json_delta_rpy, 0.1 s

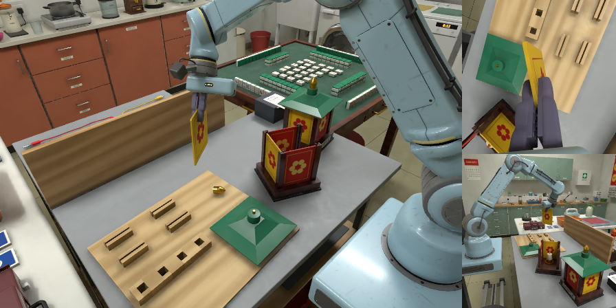R 539 195 317, -27 43 -86, 82 57 2, 2. Base. Camera 32 543 665, 60 -53 -60, -67 -74 -2

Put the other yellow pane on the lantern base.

{"arm": {"position": {"x": -6.6, "y": -23.7, "z": 0.4}, "rotation": {"roll": 0.1, "pitch": 0.2, "yaw": 2.5}, "grip": 0.00}}
